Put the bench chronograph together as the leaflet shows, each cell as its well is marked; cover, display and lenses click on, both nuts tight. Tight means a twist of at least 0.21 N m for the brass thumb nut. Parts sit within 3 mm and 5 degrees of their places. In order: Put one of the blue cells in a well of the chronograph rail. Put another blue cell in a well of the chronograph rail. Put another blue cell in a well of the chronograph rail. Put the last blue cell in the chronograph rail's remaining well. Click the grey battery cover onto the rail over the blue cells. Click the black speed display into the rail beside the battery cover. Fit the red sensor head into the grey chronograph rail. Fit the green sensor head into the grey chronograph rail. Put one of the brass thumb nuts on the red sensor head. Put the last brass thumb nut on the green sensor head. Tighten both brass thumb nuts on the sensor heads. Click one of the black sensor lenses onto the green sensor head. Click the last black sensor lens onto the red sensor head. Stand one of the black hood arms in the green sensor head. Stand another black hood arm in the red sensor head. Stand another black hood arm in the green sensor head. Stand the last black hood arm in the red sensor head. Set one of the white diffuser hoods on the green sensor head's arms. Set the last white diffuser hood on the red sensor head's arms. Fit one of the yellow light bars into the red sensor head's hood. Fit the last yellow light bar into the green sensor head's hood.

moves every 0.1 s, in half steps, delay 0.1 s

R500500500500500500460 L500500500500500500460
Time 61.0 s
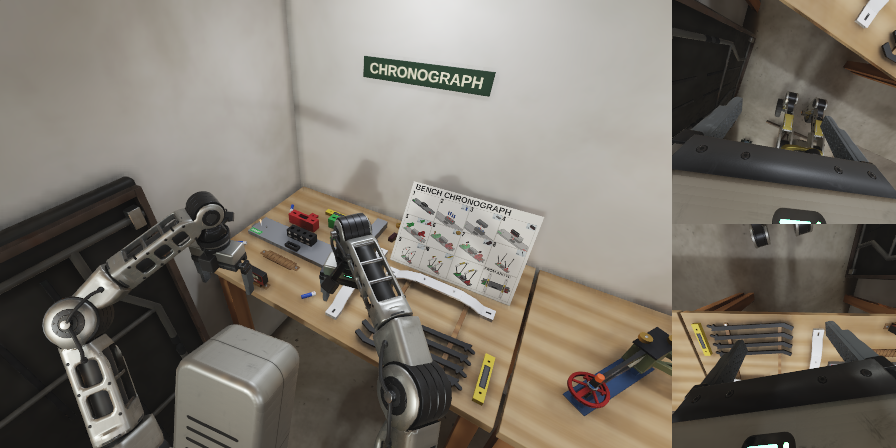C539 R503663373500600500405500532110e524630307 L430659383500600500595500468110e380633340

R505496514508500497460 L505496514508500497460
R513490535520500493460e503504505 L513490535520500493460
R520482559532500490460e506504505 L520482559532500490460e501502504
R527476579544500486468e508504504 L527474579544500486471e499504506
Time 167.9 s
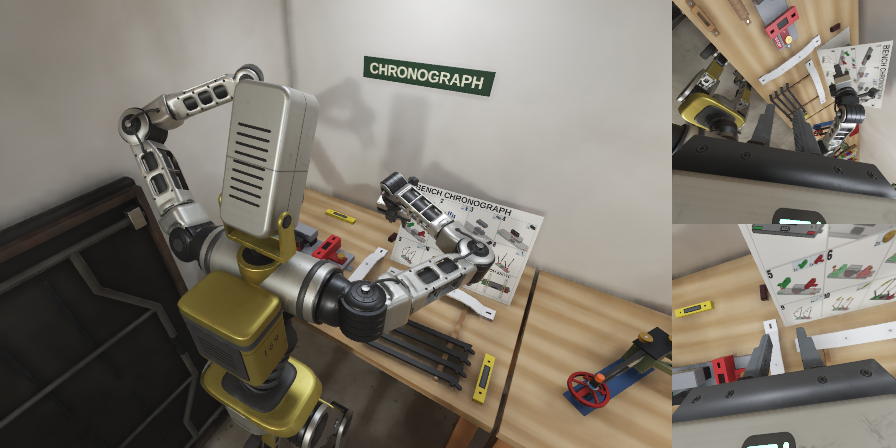C539 R548679470520590540583505445035e573642387 L468611451537593494591465521026e380586446

R497498500 B511500483
R496498501500500500500
L494500499
hold
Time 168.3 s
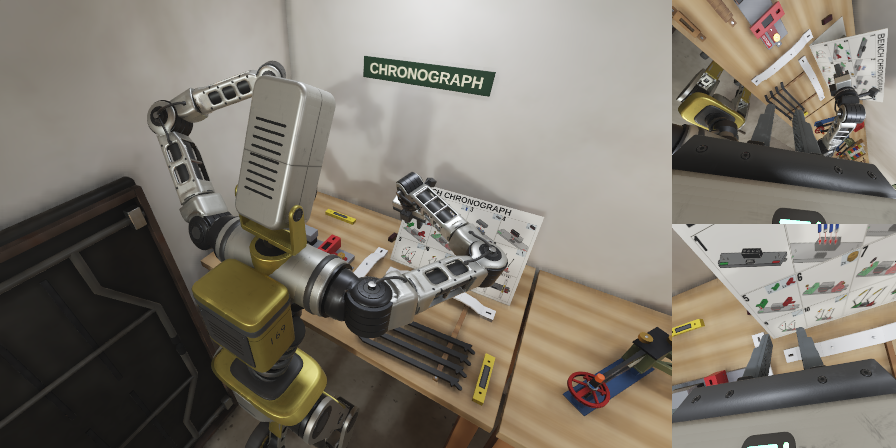C539 R558679470522590538580506440035e577642385 L476611455536593491593465515026e389586456

hold
hold
hold
hold
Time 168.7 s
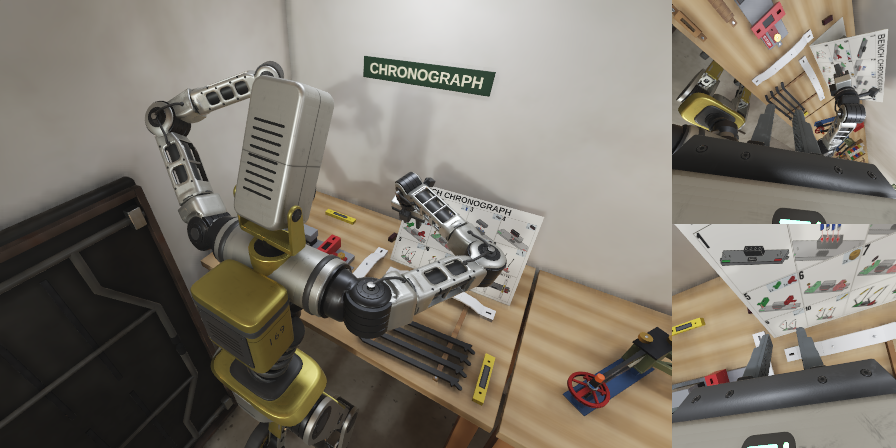C539 R557679469522590538580506440035e577642385 L475611455536593492592465516026e388586456

R500504500 L500504500
R500514500e500514500 L500514500e500514500
R500528500e500528500 L500528500e500528500
R500540500e500538500 L500540500e500538500
R500548500e500544500 L500548500e498542501
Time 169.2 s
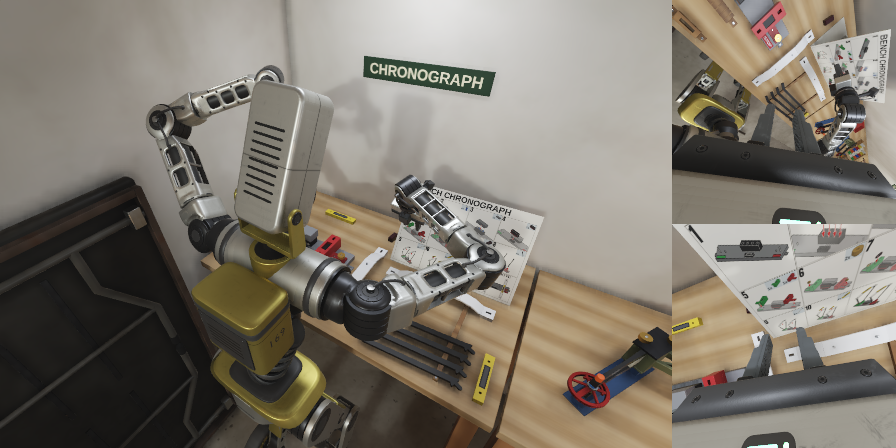C539 R557682469522590538580506440035e577645385 L475615455536593492592465516026e388589456

R500550500e500546500 L500548500e498544501
R500546500e500544500 L500546500e498544501
R500542500e500542500 L500542500e500542500
R500540500e500540500 L500540500e500540500
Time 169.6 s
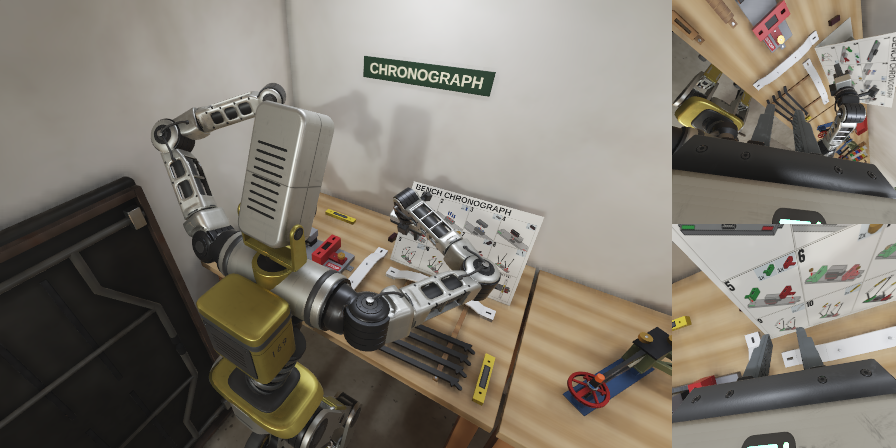C539 R557693470522590538580506440035e577655385 L475625455536593492592465516026e388598456

R500538500e500538500 L500538500e500540500
R500540500e500540500 L500540500e500540500
R500538500e500540500 L500538500e500540500
R500538500e500540500 L500538500e500540500
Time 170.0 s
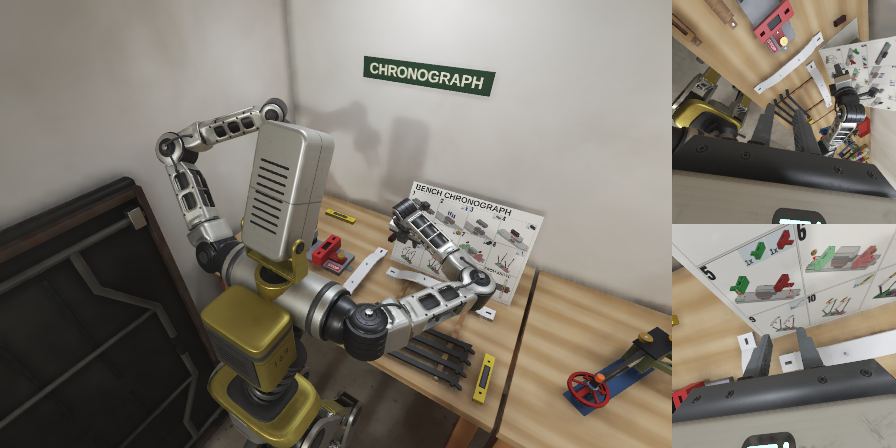C539 R557701470522590538580506440035e577664385 L475634455536593492592465516026e387607456

R500538500e500540500 L500538500e500540500
R500534500e500538500 L500534500e502538499
R500522500e500530503 L500522500e503532498
R500508500 L500510500
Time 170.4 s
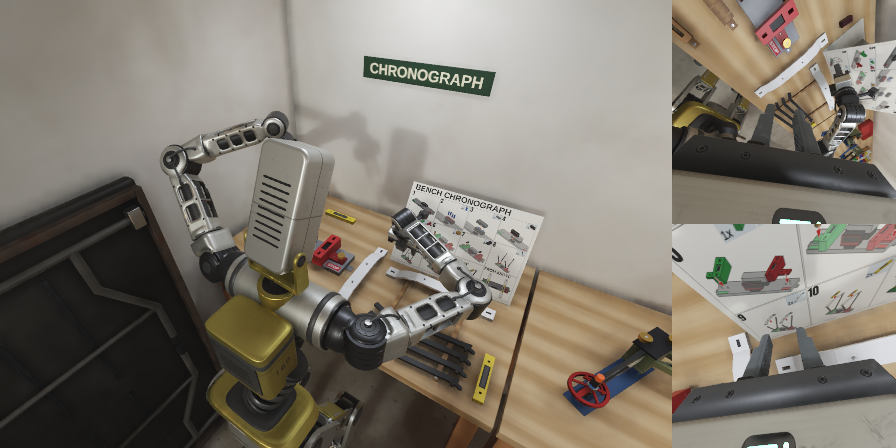C539 R557710469522590538580505440035e577673385 L475642455536593492592465516026e388616456

L500502500
hold
hold
hold
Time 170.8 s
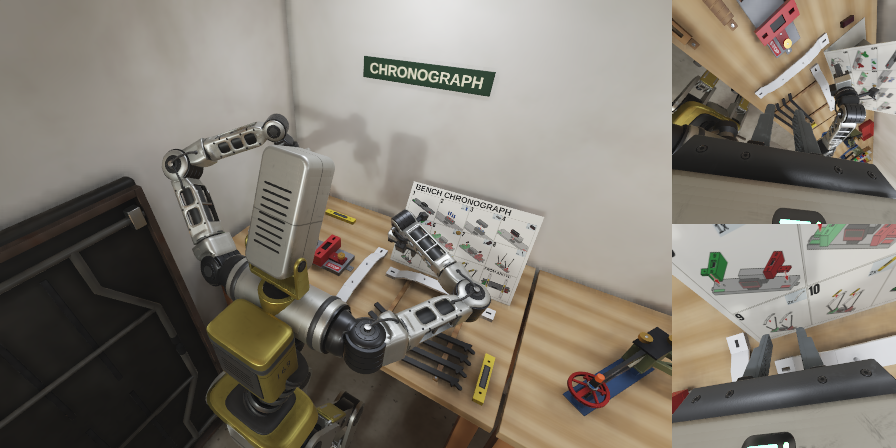C539 R557710469522590538580506440035e577674385 L475643455536593492592465516026e388618456

R490496500493478493507 L497510527496484501516
R480488502485456486500 L495520558490468503500
R472484503480444480500 L488532587485452503500
R470484502479438478500 L482542602482442503500
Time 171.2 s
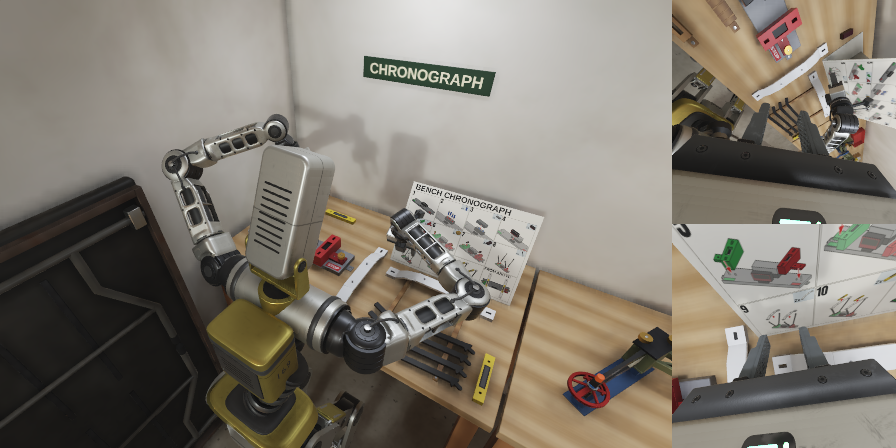C539 R555709470521591537589498454042e576673386 L475645461536593492590467527042e387619457

R467484502478434479500 L472550606483438504500
R467484502479432481500 L465556606483438507500
R466486500480432482500 L459562601484438509500
R466488500480432482500 L452564595486440508500e487528516
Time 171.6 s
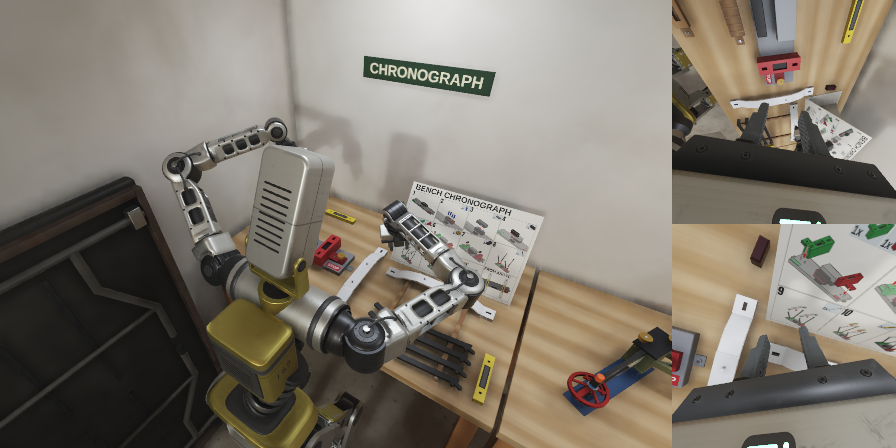C539 R548706470519593532598480502042e573668391 L469656483535593496569476568042e385623459

R466488500482432481500 L445566588487442509500
R464490501481430484500 L439570583487444512500
R464492501481430484500 L433572575489444513500
R464494501482430486500 L427574569489444513500
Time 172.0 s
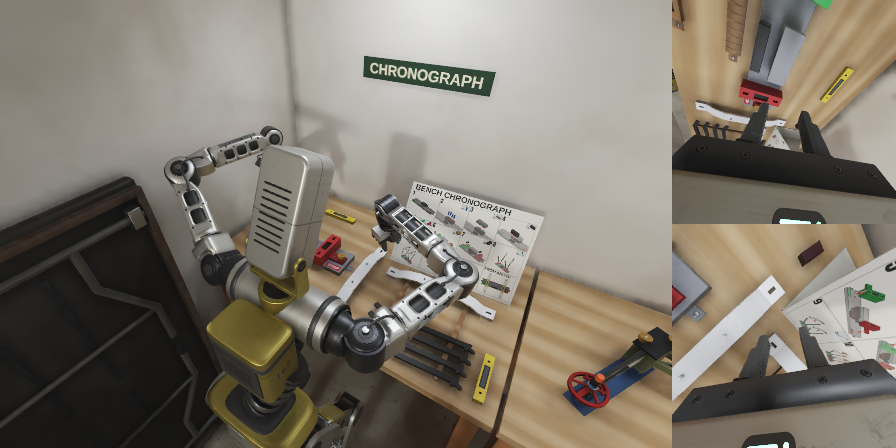C539 R540703470516595527580472553042e570664395 L458670503529596500534490593042e383628462

R464494501482430486500 L422574563490446514500
R465496503484430487500 L419576555490448514500
R462498502485430489500 L416576548492450516500
R462498502485430489500 L411576541493450517500
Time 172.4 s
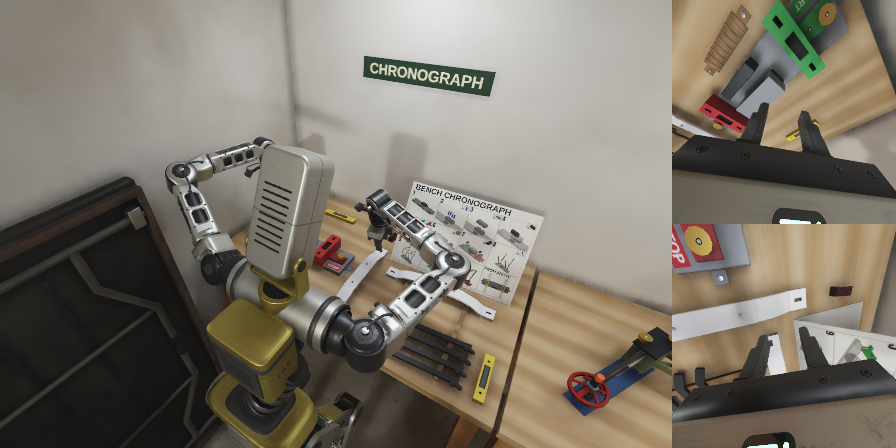C539 R533702470513597522539474589042e566662400 L441687517519598502494499600042e380633464

R464498501485428489500 L408574533493452517500
R464500501486428490500 L411570527494456516500
R462502502487428492500 L425556519496464515500
R462502502487428492500 L447538511498474511500
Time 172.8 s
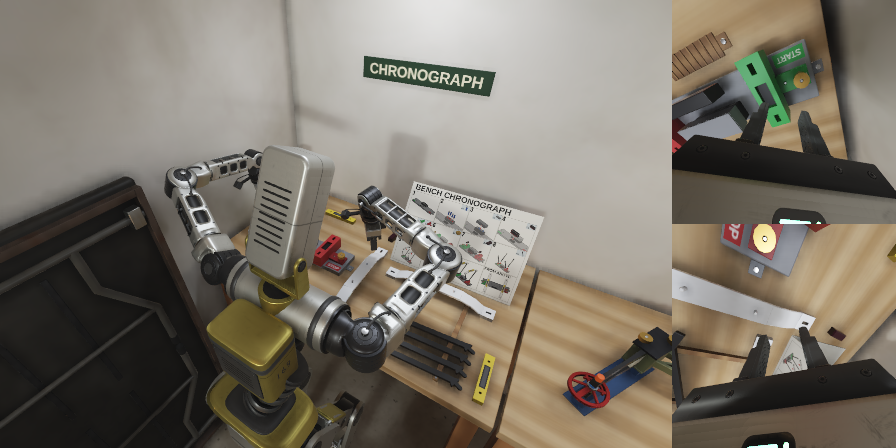C539 R524702471510598517485484598042e562660404 L421703524506600501459502591042e377638465

R464504501487428492500 L473518504500488507500
R464504501488428494500 L493506500
R464506501488428496500 L500500500500500500500
R463508499488428496500
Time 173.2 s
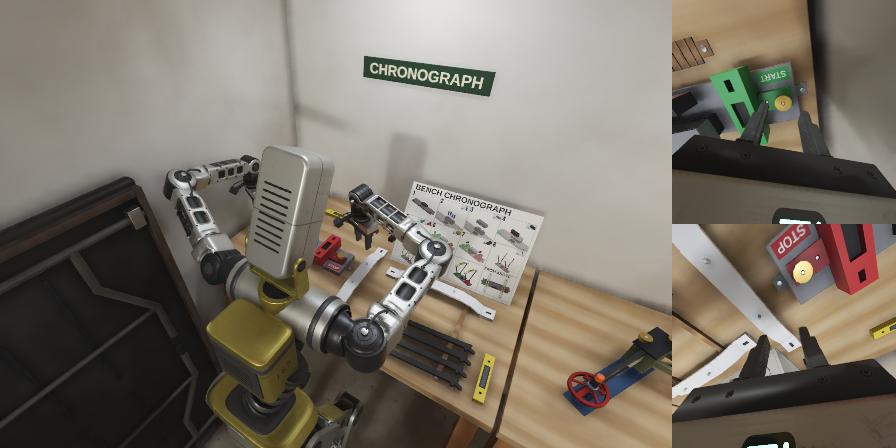C539 R516702471507599513436495577042e557660409 L414708525500600500448500586042e376639465

R464508501489428495500
R464508501490428497500
R464510501490426500500
R464512501490426500500
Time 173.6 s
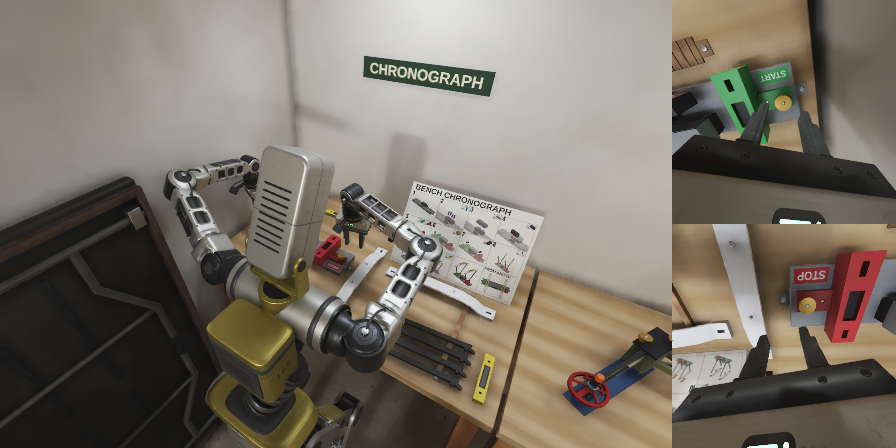C539 R508704471505600507406502533042e552661413 L414708526500600500448500586042e376639465

R465512503493428500500
R467514502494430502500
R471512501492436503500
R476510500494450502500
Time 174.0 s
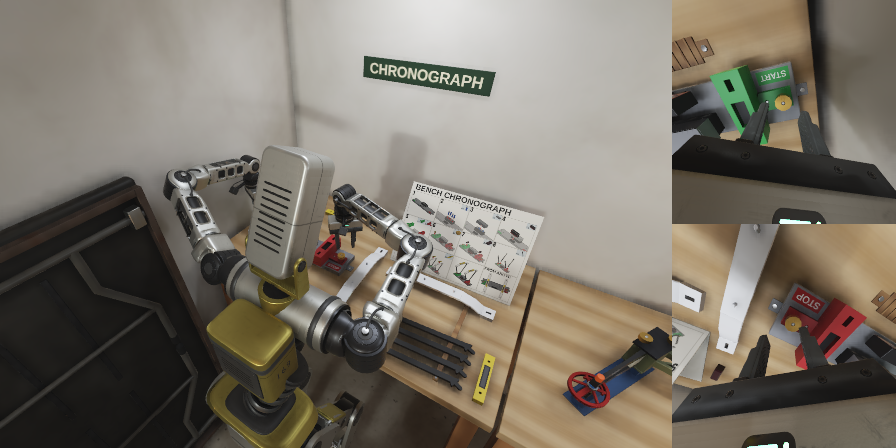C539 R501707472501600503402502479042e546662416 L414708526500600500448500586042e376639465

R486506500498472501500
R496502501500490500500
hold
hold
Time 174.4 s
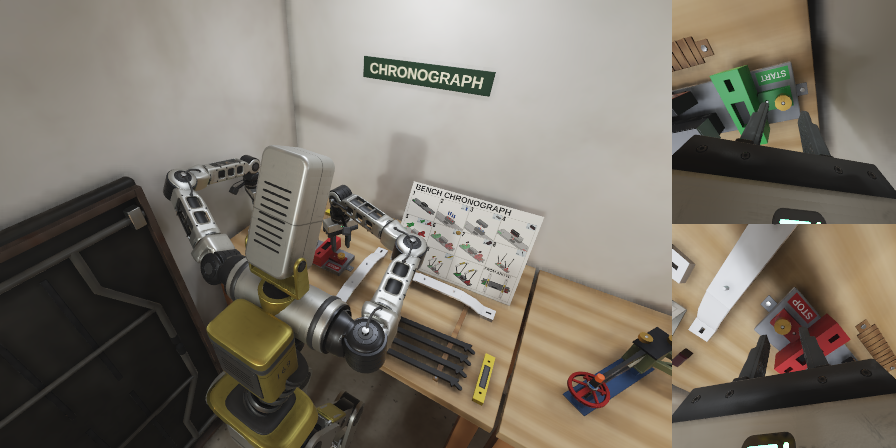C539 R497708472500600500410500456042e544663417 L414708526500600500448500586042e376639465

R503522500 L500522500
R503544500 L502544499
R503554500 L502554499
R502548499500500500480 L502548499500500500479
